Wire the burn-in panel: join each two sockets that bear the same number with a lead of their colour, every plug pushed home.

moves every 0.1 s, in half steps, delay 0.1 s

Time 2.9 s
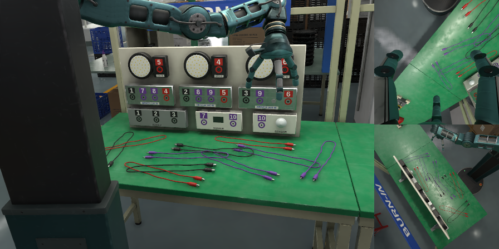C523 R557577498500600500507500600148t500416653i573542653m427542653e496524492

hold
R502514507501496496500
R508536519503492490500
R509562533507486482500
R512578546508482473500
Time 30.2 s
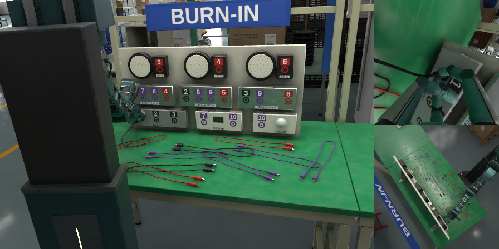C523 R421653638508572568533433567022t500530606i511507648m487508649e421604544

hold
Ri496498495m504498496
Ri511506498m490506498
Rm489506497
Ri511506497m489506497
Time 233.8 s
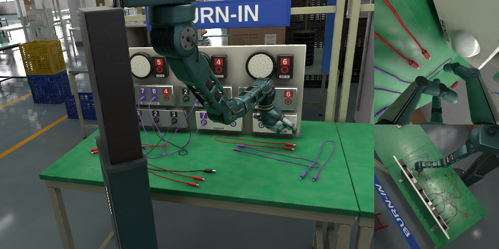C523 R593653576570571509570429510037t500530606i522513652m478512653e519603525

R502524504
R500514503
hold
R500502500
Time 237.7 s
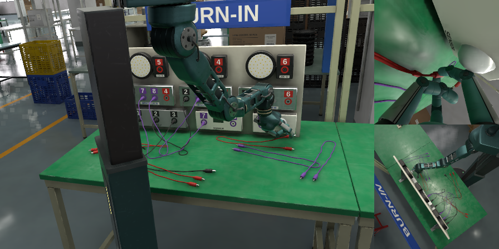C523 R593657577570571505571429505021t500530606i511506649m488507650e520601527

hold
hold
hold
hold
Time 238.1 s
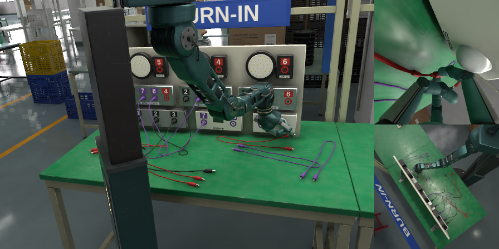C523 R593657578570571505571429505021t500530606i511506649m488507650e520601527

hold
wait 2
R498494499
R498480499e498484499
R500464500e500466500
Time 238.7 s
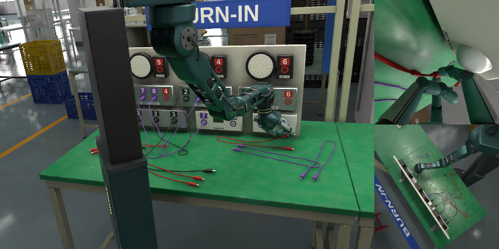C523 R593657578570571505571429505021t500530606i511506649m488507650e520601527

R502450501e500456500
R500450500e500458500
R500454500e500460500
R500460500e498460499
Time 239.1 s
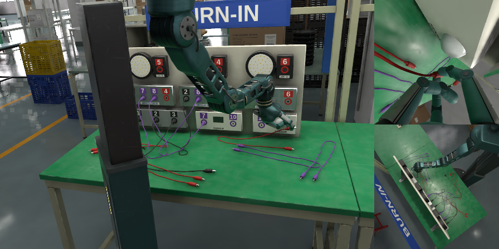C523 R593646578570571505571429505021t500530606i511506649m488507650e520591527

R500462500e498460499
R500462500e498460499
R498462499e498460499
R500468500e500458500
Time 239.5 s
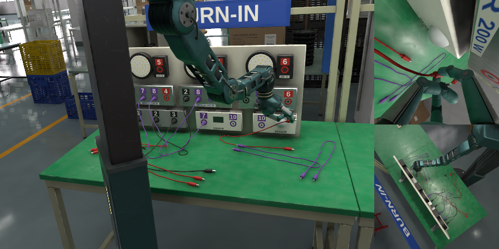C523 R593639578570571505571429505021t500530606i511506649m488507650e520584527

R500482500e500470500
hold
hold
hold
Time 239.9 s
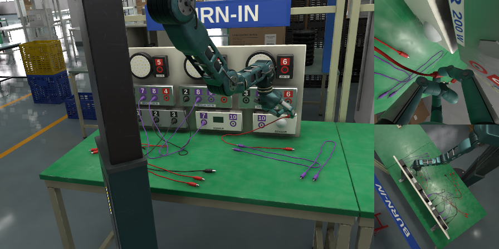C523 R593635578570571505571429505021t500530606i511506649m488507650e520579527

hold
hold
R492496475498484499500
R481492447497468500500
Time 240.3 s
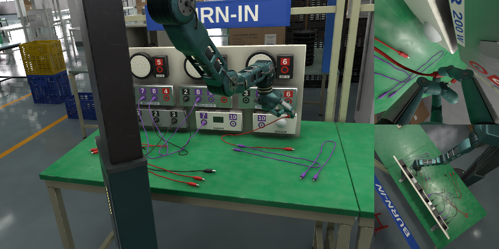C523 R592634576570571508570429508021t500530606i511506649m488507650e519580525

R472488416496454499500
R471484405494446498500
R474482415494440498500
R482478437496438499500
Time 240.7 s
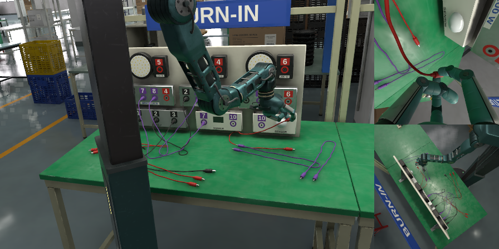C523 R587632561565571528563430532021t500530606i511506649m488507650e511589512

R495476468498438499500
R508472499500438500500
R519466531502438501500
R527462552502440504500
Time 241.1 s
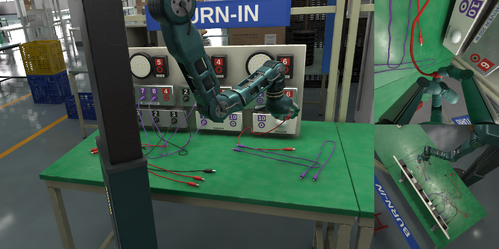C523 R587625558543571556539429559021t500530606i511506649m488507650e513590505

R531466566502448504500
R532472572502458504500
R524482566500472503500
R517490552
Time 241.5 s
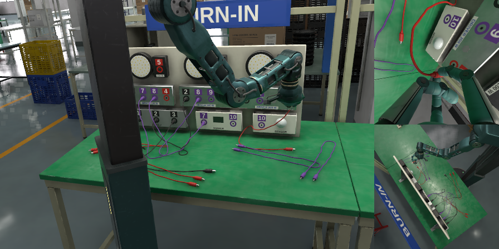C523 R592619571523571567522429567021t500530606i511506649m488507650e525583512

R510496536500496500500
R507498521
R502498510
hold
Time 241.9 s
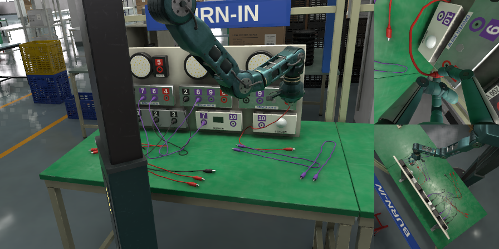C523 R594619578520571568520430568021t500530606i511506649m488507650e530577517

hold
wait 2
R500502500
R499508507500496500500
R497514513499490502500
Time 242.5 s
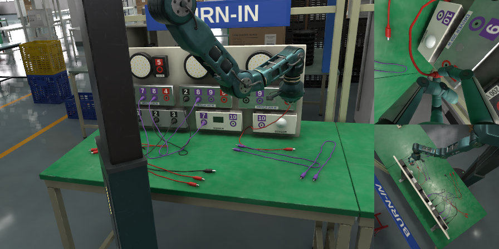C523 R594619578520571568520429568021t500530606i511506649m488507650e531577517

R496516517496488502500
R497516516497488500500
R497512513497490500500
R498508509
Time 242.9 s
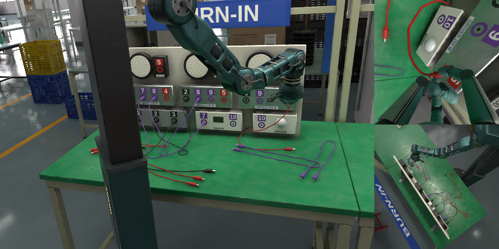C523 R593622581514572568515431571021t500530606i511506649m488507650e532575519

R501502506
R502500504
R501500506
R502500507
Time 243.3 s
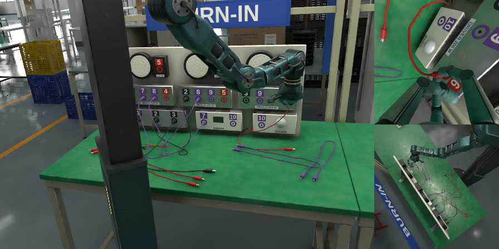C523 R593623583512573568513431571021t500530606i511506649m488507650e533574521

R504500508
R504500508
R501500508
R502498507
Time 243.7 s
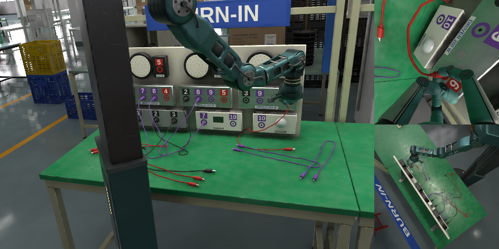C523 R594623585513573567514431571021t500530606i511506649m488507650e534572522

R501496508500498500500
R501498508
hold
hold
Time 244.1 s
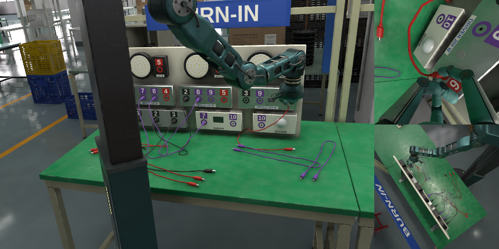C523 R594624585512573567514432572021t500530606i510506649m488507650e535571523

hold
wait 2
R501498508
R500498510
R501498511
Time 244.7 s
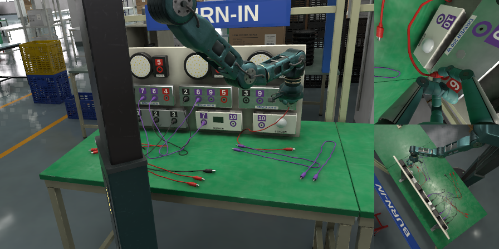C523 R594624585512573567514432572021t500530606i510506649m488507650e535571523

R501498511
hold
hold
hold
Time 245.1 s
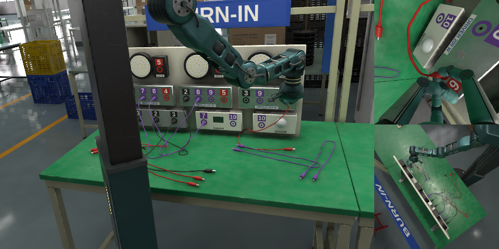C523 R594624586512573567514432572021t500530606i511506649m488507650e535571523

hold
R498498506498508499500
R497498507497514500500
R500498510497510500500
R502498514
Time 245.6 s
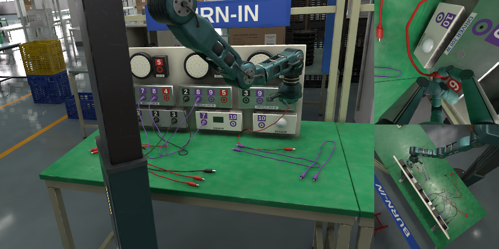C523 R594624586516574565517433572021t500530606i510506649m488507650e534572523

R505500517
R505500522
R507500526
R509500530
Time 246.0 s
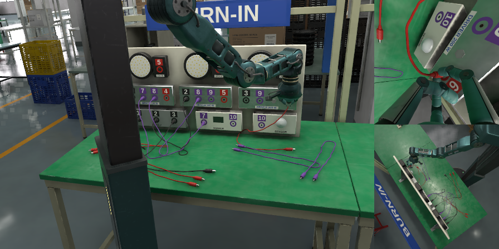C523 R594624586516575564519434573021t500530606i511506648m488507649e535570525

R511500534501500498500
R511500537
hold
R508498535
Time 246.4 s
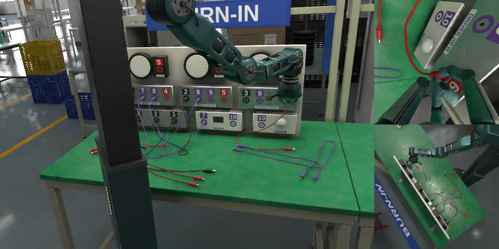C523 R594624587516576563520435573021t500530606i511507648m489506648e536568526

hold
hold
R507498523
R503500512
R502500504
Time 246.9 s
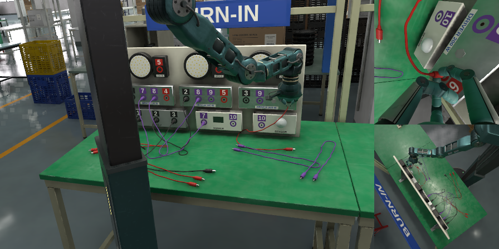C523 R594624587516575564519434573021t500530606i511507648m489506648e535570525

R500500500
R498500499
R500502497
R500502497
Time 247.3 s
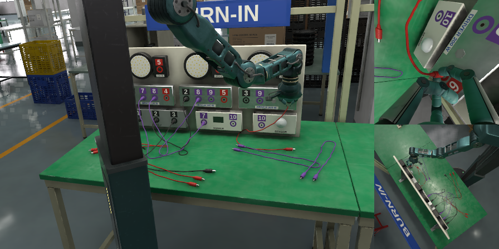C523 R594624587517575564518434573021t500530606i511507648m489506649e534571524

R500502497
hold
hold
Ri510506498m489506498
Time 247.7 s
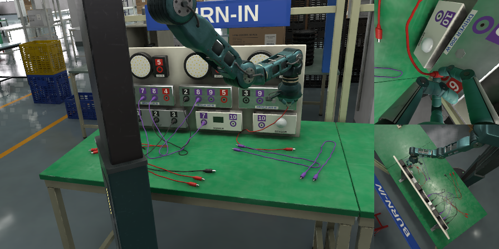C523 R594624586517575564518433572021t500530606i511507648m489506649e534571524

hold
R498502499i511506498m489506498
Ri513507501m488507501
Ri505503504m495503504
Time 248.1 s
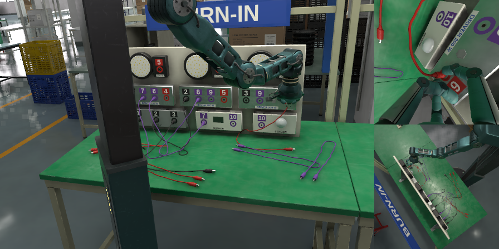C523 R594624586517575564519434572036t500530606i521512646m479512646e534571524

Ri500500505m500500505
Ri497498504
Rm503498502
Ri498499501
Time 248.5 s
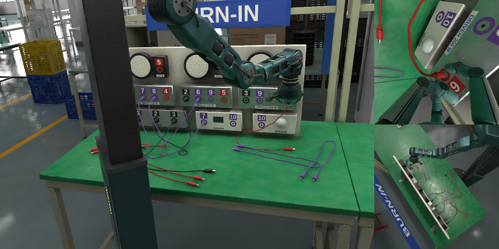C523 R594624586517575564518434572040t500530606i524514651m476514652e534571524

hold
hold
R498500490503502500500
R495502481504504498500
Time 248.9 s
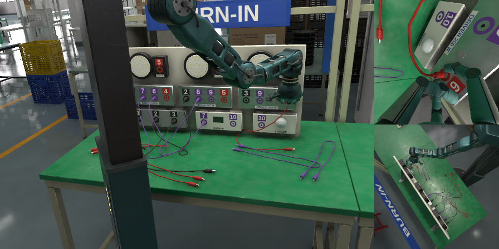C523 R594624586517575565518433572038t500530606i523513652m477513652e534571524

R493504477506504499500
R492502478506502499500
R492502478506502499500
R492504478504502498500
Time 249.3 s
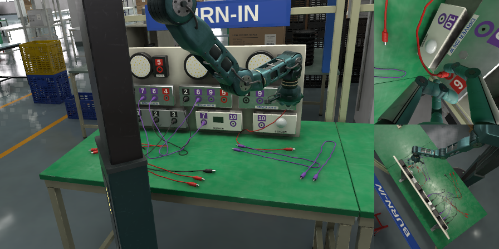C523 R592625581519572567520431569038t500530606i522513652m478513652e531576519

hold
R498500496
hold
hold
hold
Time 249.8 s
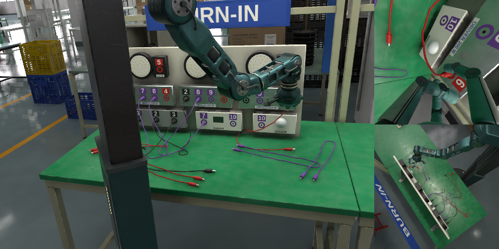C523 R592625579520571568520429568038t500530606i522513652m478513652e528579517

Ri488493500m513493500
Ri480488491m521488491
Ri479488489m521488489
Ri480488486m520489486
Ri485491490
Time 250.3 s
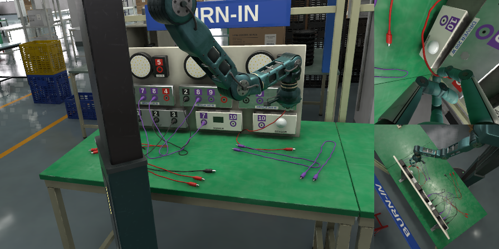C523 R592625579520571568520429568016t500530606i508505647m492504648e528579517

hold
hold
hold
hold
R500498503
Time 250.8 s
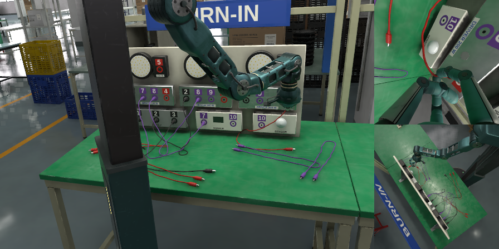C523 R592625579520571568520429568015t500530606i507504647m493504647e528579517

R501496506
R503494512m515491489
R507496521i481489485m519489484
R509498527i480489483
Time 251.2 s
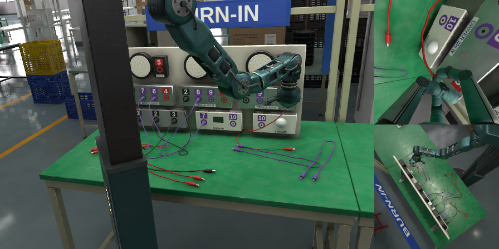C523 R592625580520571567520430568014t500530606i507504646m494504646e529578518

R511498532i481489484
R511498534i482489486m518490487
R508498537i481489485m518489486
R509496533
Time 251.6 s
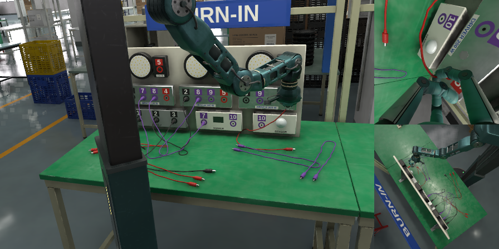C523 R592625582519572567521430569013t500530606i506503644m494503645e530576519

R509496533
hold
R508496532
R505496522
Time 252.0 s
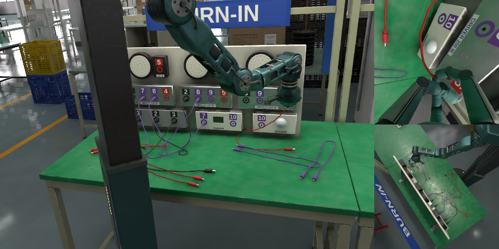C523 R592625582519572567521430569013t500530606i506503644m494503644e531576520

R502496510
R500494500
R498494493501500498500
R497496495
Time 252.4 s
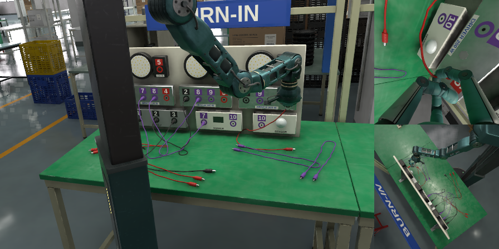C523 R592625581520571567520430568013t500530606i506504645m494503645e530577519

R498498493
hold
R499498494
Ri500500503m499501504
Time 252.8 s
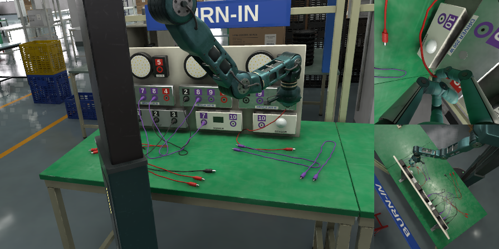C523 R592624581520571568520429568013t500530606i506504645m494503645e529578518

Ri516509507m484509507
Ri521512508
R500498500i517510505
Ri506503501
